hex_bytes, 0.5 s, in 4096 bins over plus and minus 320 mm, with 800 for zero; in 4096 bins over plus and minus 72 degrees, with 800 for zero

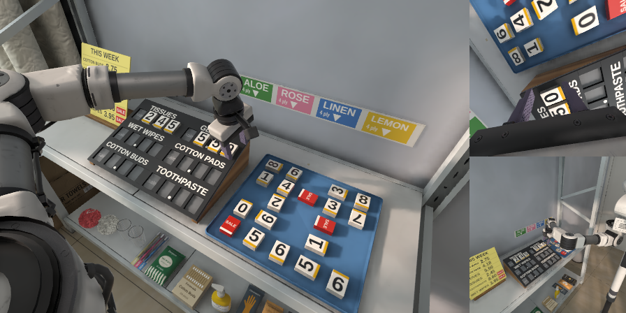R 14 448 554, 14 96 23, -65 27 -71, 54. Base. Camera 567, 2 66 75, 100 -2 0

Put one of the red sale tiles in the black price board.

A907328A173E87CC86825800800800
